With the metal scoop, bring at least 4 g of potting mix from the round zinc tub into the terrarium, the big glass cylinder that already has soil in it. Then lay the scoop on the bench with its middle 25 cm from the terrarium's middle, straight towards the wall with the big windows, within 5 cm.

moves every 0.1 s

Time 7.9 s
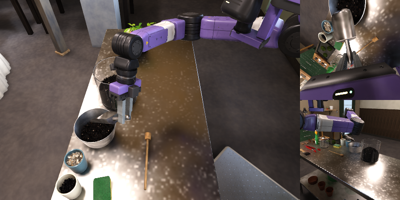C549 R476649358492591458559538571021e541604445

R492500510487499488500
R489502511485500485500
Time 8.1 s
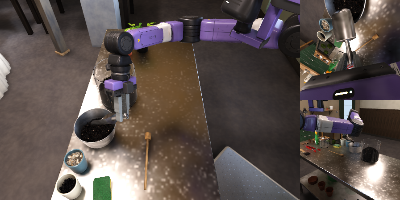C549 R474649360502586449563539568021e541607444

R486509512485500484500
R486516511487500486500
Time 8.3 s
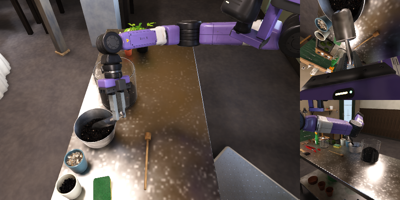C549 R471652363512579440567538563021e540609440

R491521508492499491500
R496524506496499496500
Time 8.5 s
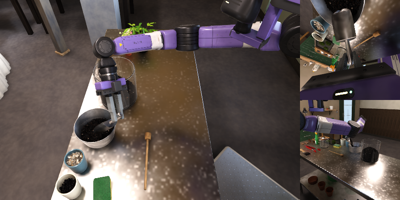C549 R469657364517574436569538562021e539611435

R498523506
R497520506
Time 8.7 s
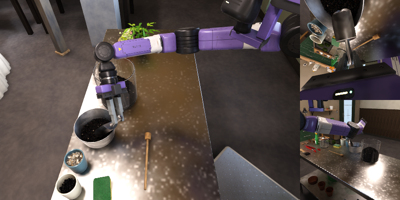C549 R469663365518574435569538562021e539613433

R493514507504502503500
R491510508506504505500
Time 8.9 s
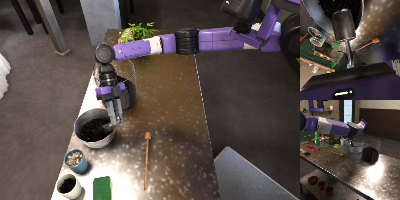C549 R467666366515576437569538562021e539614432

R491507508508504507500
R491509506509505508500
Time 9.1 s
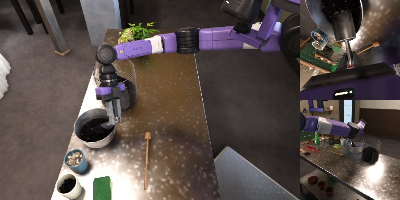C549 R465668368509580441569537562021e539614434

R493512500510506509500
R497515496512507510500
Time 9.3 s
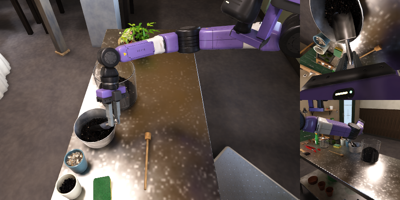C549 R463671367501585448569537562021e540614437

R500515491512507511500
R500515489512506511500e504506505
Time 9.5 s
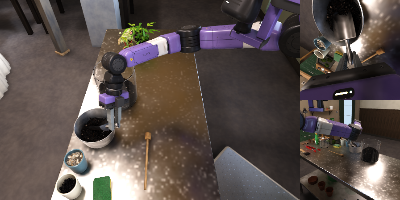C549 R463675365491589456569537562021e542615439

R500515488512506511500
R500514488512507511500
